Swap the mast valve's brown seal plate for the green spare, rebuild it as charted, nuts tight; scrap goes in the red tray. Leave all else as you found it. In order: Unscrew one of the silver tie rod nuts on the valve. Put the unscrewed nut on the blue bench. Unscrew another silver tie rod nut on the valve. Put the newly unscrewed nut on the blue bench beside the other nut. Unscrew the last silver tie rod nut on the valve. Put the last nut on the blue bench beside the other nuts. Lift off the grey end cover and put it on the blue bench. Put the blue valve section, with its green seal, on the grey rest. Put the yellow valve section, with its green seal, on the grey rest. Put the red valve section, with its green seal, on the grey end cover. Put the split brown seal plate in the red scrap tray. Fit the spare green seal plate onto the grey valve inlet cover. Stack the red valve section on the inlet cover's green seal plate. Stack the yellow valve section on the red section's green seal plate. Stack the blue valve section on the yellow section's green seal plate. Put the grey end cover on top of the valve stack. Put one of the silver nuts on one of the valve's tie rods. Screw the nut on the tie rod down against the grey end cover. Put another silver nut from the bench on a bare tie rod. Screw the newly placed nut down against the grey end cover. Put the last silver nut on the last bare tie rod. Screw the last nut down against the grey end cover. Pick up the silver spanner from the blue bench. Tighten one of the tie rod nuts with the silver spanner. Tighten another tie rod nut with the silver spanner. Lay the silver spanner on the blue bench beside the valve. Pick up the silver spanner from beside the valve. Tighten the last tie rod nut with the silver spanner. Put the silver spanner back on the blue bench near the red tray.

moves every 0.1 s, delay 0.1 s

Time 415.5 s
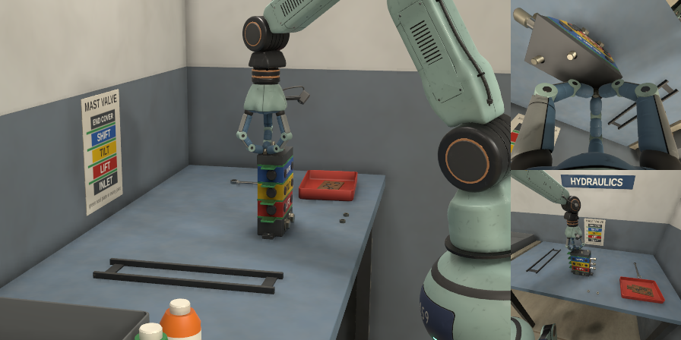C513 R504584653500600500493500400009t500487632i511506632m489506632e560484598

Rt500502499i497498498m503498498
R500501500500502500500t500504498i496498497m504498497
R500501500500520500500
R500501500500543500500
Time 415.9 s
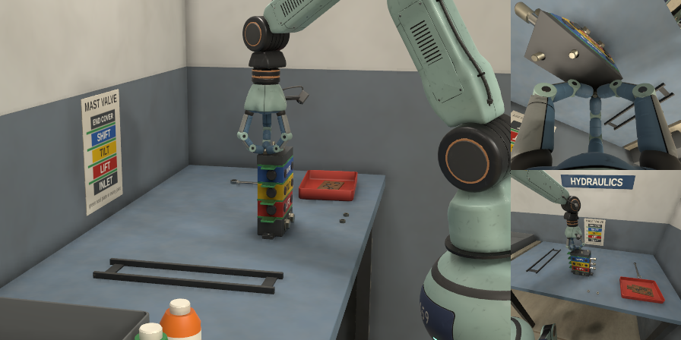C513 R504584653500600500488500401008t500487632i510505632m490506632e560484598

R500501500500555499500
R500501500500558499500
R500501500500557500500
R501501500500558500500
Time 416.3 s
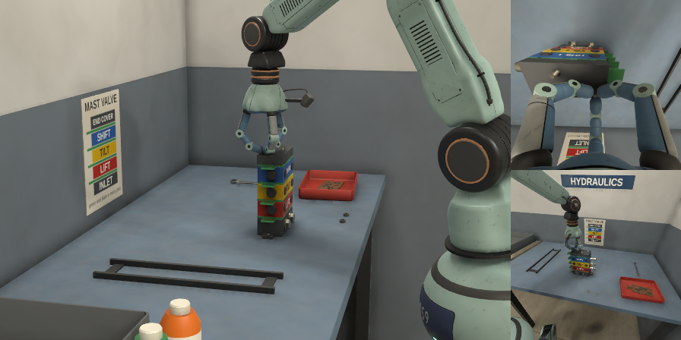C513 R504584653500600500420500440008t500487632i510505632m489506632e560484598

R501501500500558500500
R501501500500556500500t500502499m505497497
R501501500500557500500
R501501500500558500500
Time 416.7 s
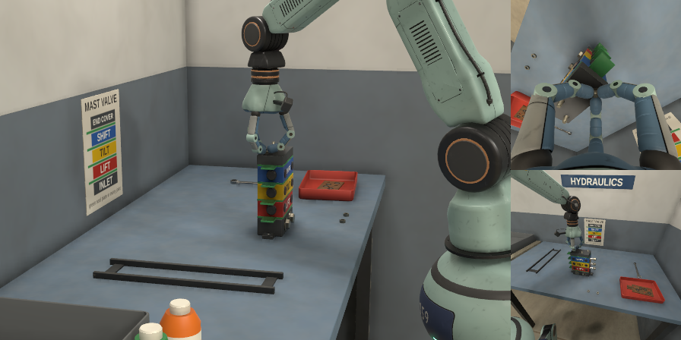C513 R504584653500600500403500523008t500488631i510506632m489506632e560484598

R501501500500557500500i496498497
R501501500500558500500
R501501499500556500500
R501501499500558500500
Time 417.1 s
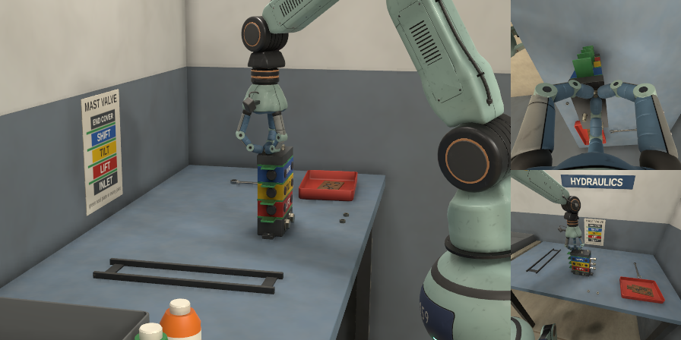C513 R504584653500600500455500589008t500488631i510506632m490506632e560484598

R501501499500558500500
R500501499500557500500
R500501499500557500500t500503499i494497496m505496496
R500501499500557500500i493497496m506495496
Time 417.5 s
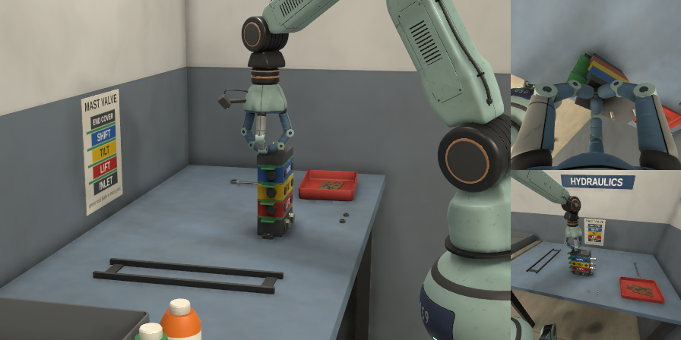C513 R504584653500600500539500592008t500488631i511506632m490507632e560484598

R500501499500558500500t500504498i492497495m506495495
R500501500500558500500i491497494m507494494
R500501500500558500500t500505497i490496494m508493494
R500501499501558500500i489497493m508492493
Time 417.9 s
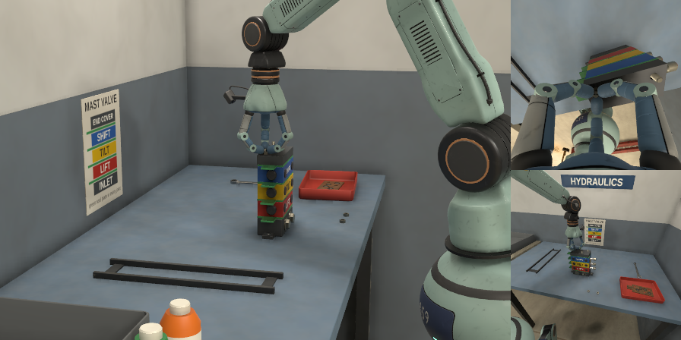C513 R504584653500600499596500529009t500487632i512505633m490508632e560484598

R500502499501557500500t500507496i487497492m509491492
R500502500500556500500t500506496i489497493m508492493
R500502500500539500500t500502499i496499498m503497498
R500502500500515500500t500499500i501500501m499501501
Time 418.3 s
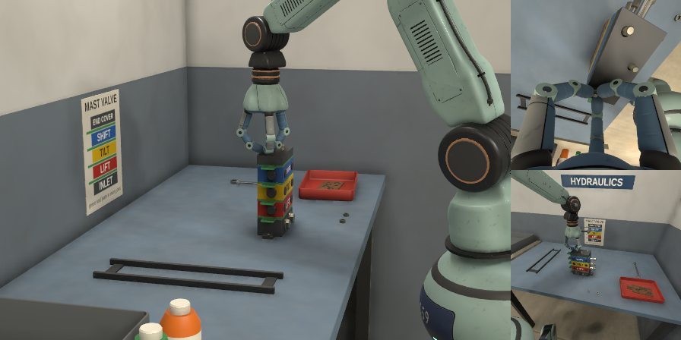C513 R504584653500600500586500449008t500488632i511504632m491508632e560484598

Rt500497500i503502501m497502501
Rt500496500i504503500m495503500
R500501500500500500500t500496500i504502500m496502500
Rt500498500i502502500m497501500
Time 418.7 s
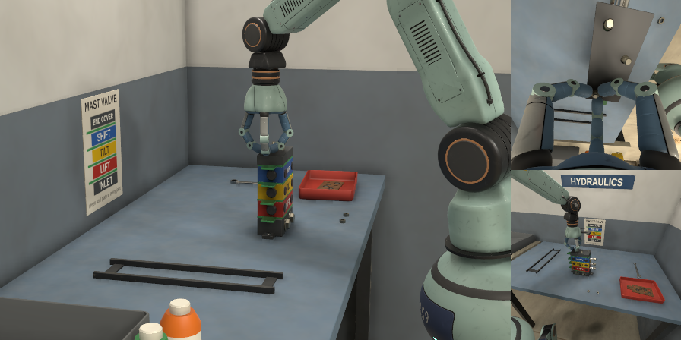C513 R505584653500600500583500444015t500484632i514506632m488510632e560484598

Ri501502500m498499500
Ri500502500
Rm499499500
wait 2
R500491500
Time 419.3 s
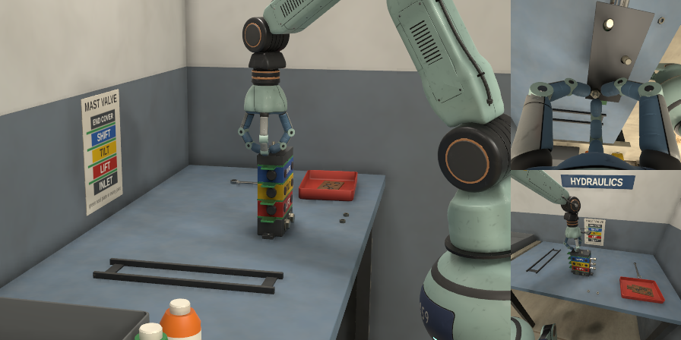C513 R505584653500600500583500444019t500483632i515508632m485509632e560484598

R501483500500499500500
R506481503500493500500
R513483506500485500500
R524489511500474500500
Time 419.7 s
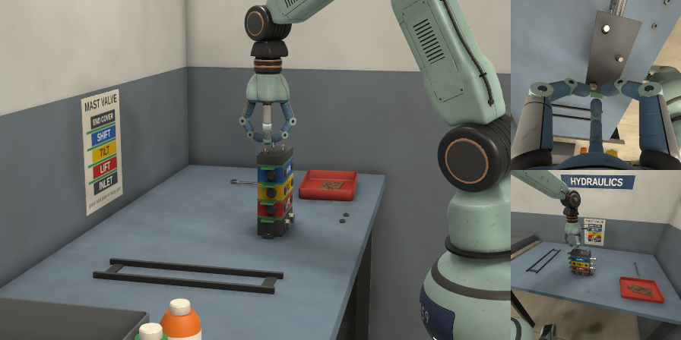C513 R507577654500600500589500454019t500483632i515508632m485509632e563483596

R534496516500463499500
R541500520500455499500
R544501522500449500500
R546501523500446500500
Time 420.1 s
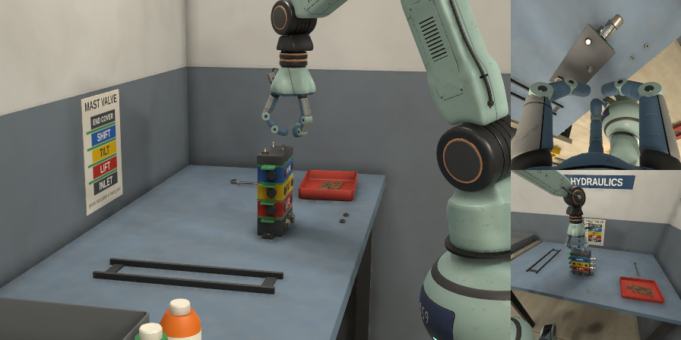C513 R524576663499600500598501518019t500483632i515508632m485509632e569480596

R545503521500446499500
R539513518500446499500
R533525515500446499500
R522539511501448499500
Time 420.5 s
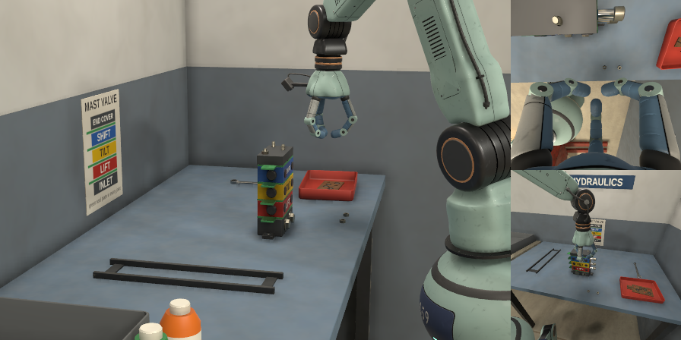C513 R541581672500600499555501584019t500483632i515508632m485509632e571481600

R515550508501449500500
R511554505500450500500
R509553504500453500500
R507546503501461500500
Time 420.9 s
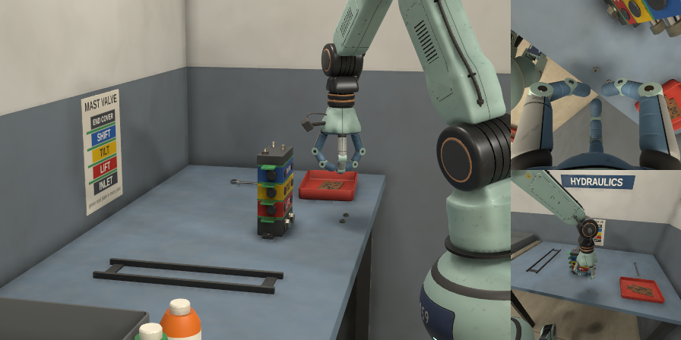C513 R547604674500600499483501599019t500483632i515508632m485509632e567486612

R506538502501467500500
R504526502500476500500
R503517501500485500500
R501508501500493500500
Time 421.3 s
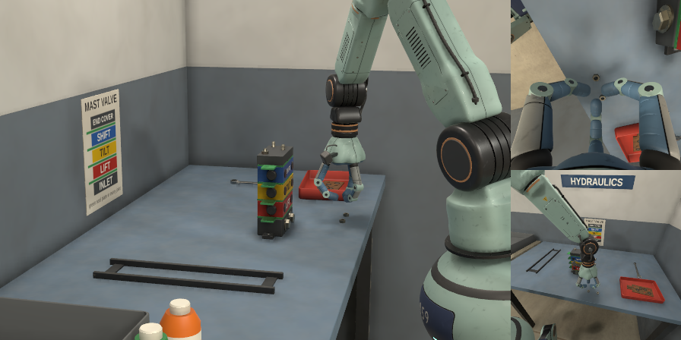C513 R549617675500600499448500585019t500483632i515508632m485509632e564490619

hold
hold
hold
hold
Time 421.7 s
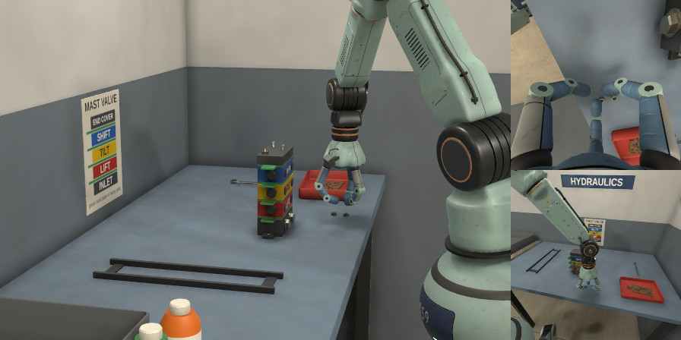C513 R549618676500600499446500584019t500483632i515508632m485509632e564490620

hold
hold
R500494500
R500486500
R500477500
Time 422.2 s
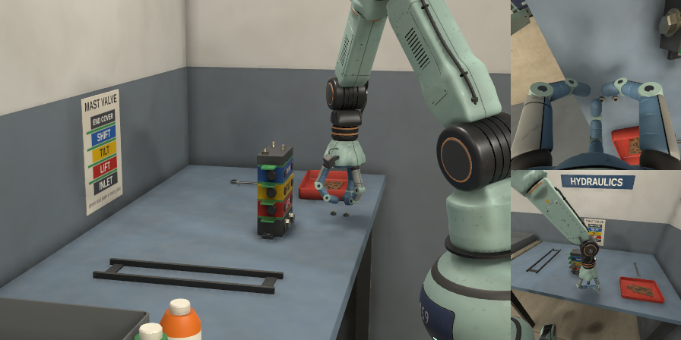C513 R549616676500600499447500585019t500483632i515508632m485509632e565489618

R500471500
R500470500
R500470500
R500476500
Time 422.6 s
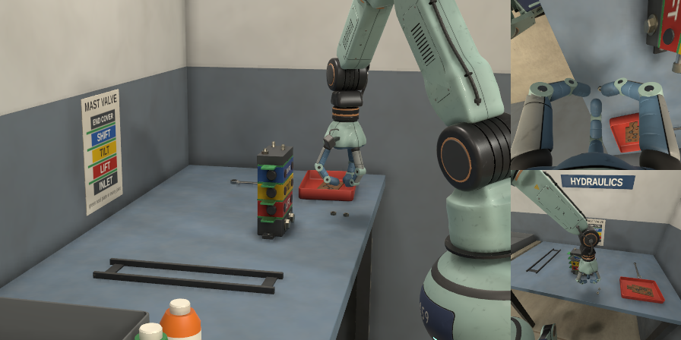C513 R549603676500600500447500585019t500483632i515508632m485509632e568485611

R500485499
R500493500
hold
hold
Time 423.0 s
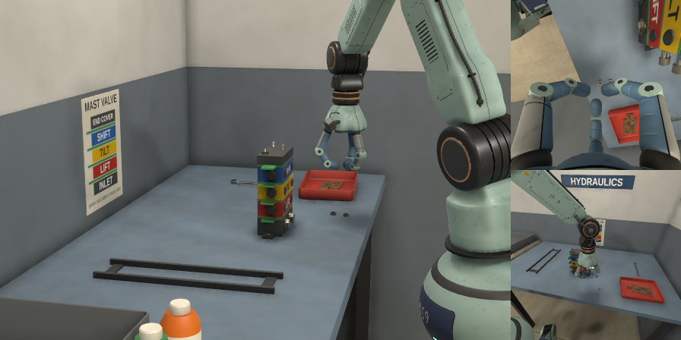C513 R549597675500600500447500585019t500483632i515508632m485509632e569484609

hold
R499507505
R497514511
R496522518
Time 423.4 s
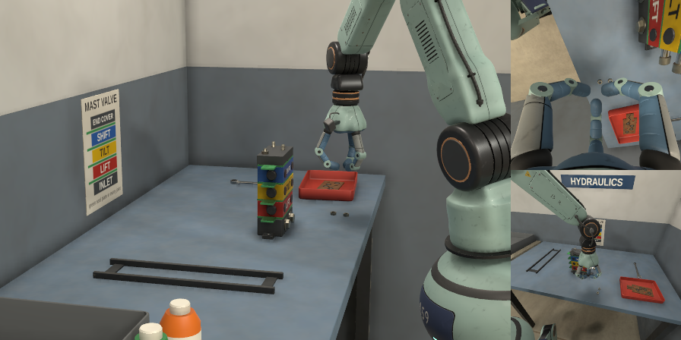C513 R549599677500600499447500585019t500483632i515508632m485509632e568485612

R495528523501500500500
R494531525
R495530523
R496524519
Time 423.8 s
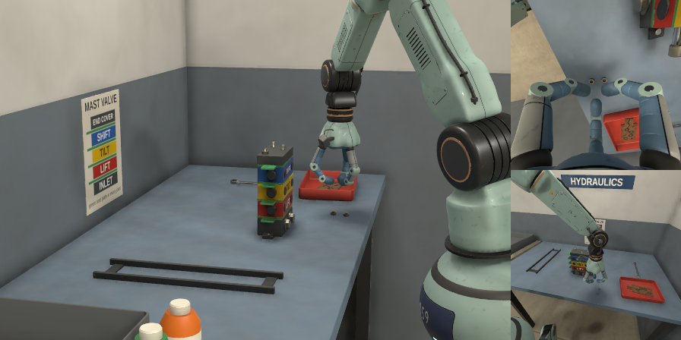C513 R546612687500600500447500585019t500483632i515508632m485509632e564494625

R497515512
R499507506
hold
R500500500
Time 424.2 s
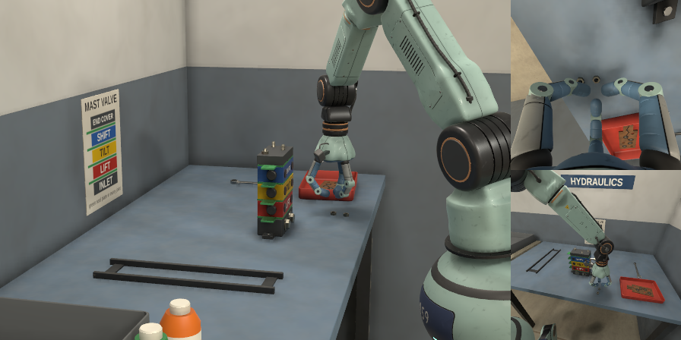C513 R545617692500600500447500585019t500483632i515508632m485509632e562497629

hold
R500501500
R500508500
R500515500
R500518500
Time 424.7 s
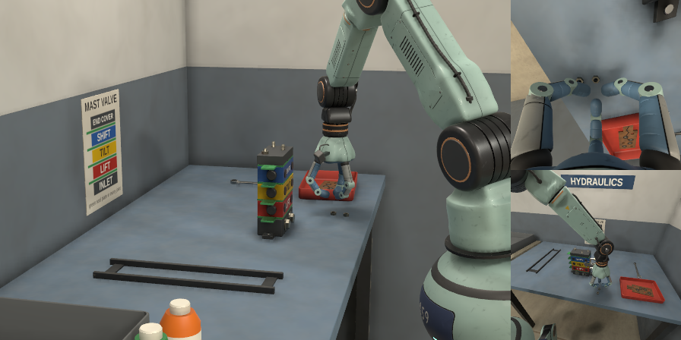C513 R545620692500600500447500585019t500483632i515508632m485509632e562498631

R500518500500501500500
R500517499
R500513500
R500508500
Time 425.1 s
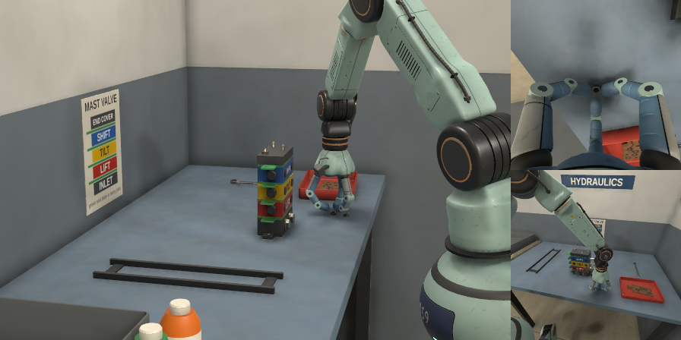C513 R545627691500600500447500585019t500483632i515508632m485509632e560502634

hold
hold
Rt500504500i496498500m504497500
hold
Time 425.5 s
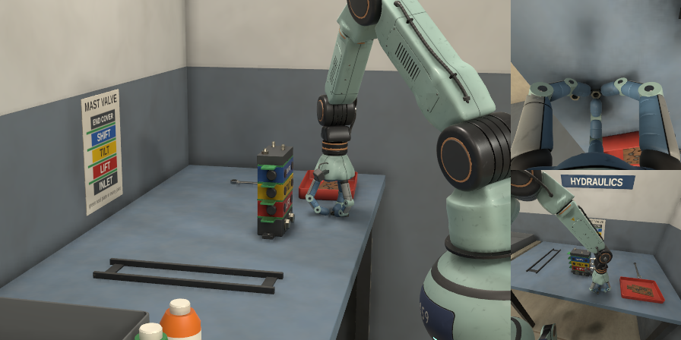C513 R545629692500600500447500585017t500484632i515508632m486508632e560502635

Rt500504500i496498500
Rt500504501i496498500m504498500
Rt500499501i499500500m501500500
Rt500503497i493496495m507496495
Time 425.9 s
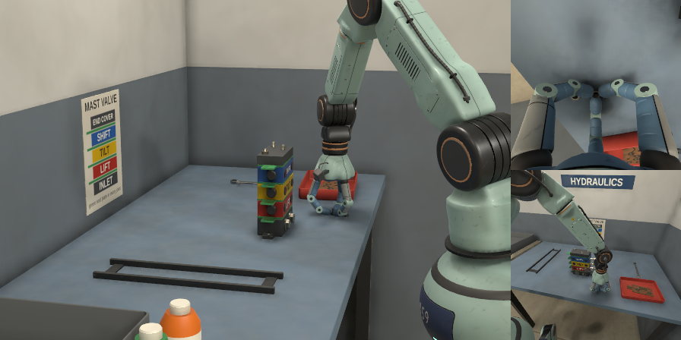C513 R545629692500600500447500585010t500487633i511507633m489506633e560502635

Rt500509492i486492488m514492488
Rt500513490i482490484m518490484
Rm517490485
Ri483490485
hold
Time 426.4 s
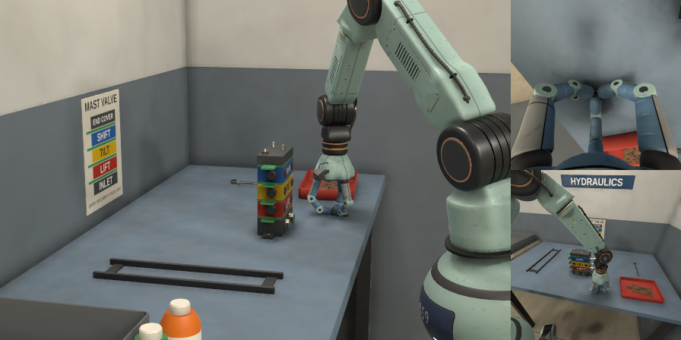C513 R545629692500600500447500585008t500488632i510506632m490506632e560502635

hold
R500494500500499500500
R500486500500497500500
R499479499500489500500
R498474499500479500500
